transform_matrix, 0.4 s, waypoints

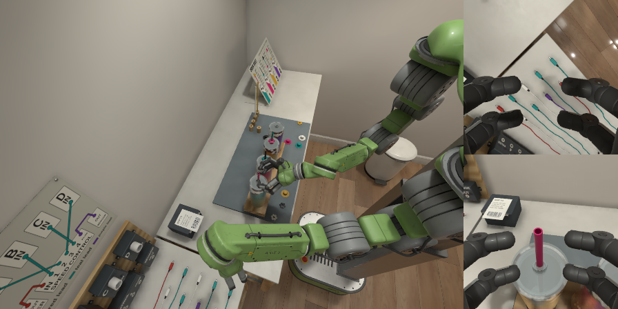R 489 70 271, 87 15 -47, 17 -99 1, 43, tips 18 -30 131, 18 29 130, -18 29 130, -18 -29 130. L 486 407 305, 0 0 -100, -71 71 0, 35, tips 18 25 130, 18 -25 130, -18 -25 130, -18 25 130. Base. Camera 388 485 1022, 27 -53 -81, -93 -34 -8
right matrix: 0.464 0.170 0.869 0.489 0.086 -0.985 0.147 0.070 0.882 0.006 -0.472 0.271; gripper: 0.043; thumb: 0.018 -0.030 0.131; index: 0.018 0.029 0.130; middle: -0.018 0.029 0.130; ring: -0.018 -0.029 0.130
left matrix: -0.706 -0.709 0.001 0.486 -0.709 0.706 0.000 0.407 -0.001 -0.001 -1.000 0.305; gripper: 0.035; thumb: 0.018 0.025 0.130; index: 0.018 -0.025 0.130; middle: -0.018 -0.025 0.130; ring: -0.018 0.025 0.130
base: 0.000 0.000 0.000

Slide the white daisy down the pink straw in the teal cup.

right matrix: 0.464 0.170 0.869 0.490 0.086 -0.985 0.147 0.070 0.882 0.006 -0.472 0.277; gripper: 0.042
left matrix: -0.706 -0.709 0.001 0.485 -0.709 0.706 0.000 0.407 -0.001 -0.001 -1.000 0.305; index: 0.018 -0.026 0.130
